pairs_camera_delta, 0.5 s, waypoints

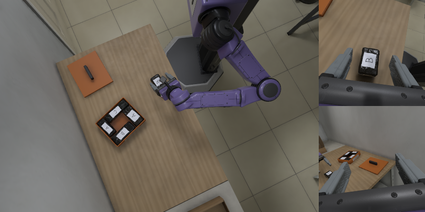R -249 -598 952, -34 94 -8, -94 -34 4, 94. L 3 -120 1071, -43 -47 77, 82 -56 11, 77. Base. Camera 1118, 0 -18 -98

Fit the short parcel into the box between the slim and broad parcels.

R: position x=+0 y=+0 z=+0 | L: position x=-6 y=-5 z=+26 rotation rx=+0.0 ry=+0.1 rz=+0.5 grip=-19 | base forward=+0 left=+0 turn_left=+0.0
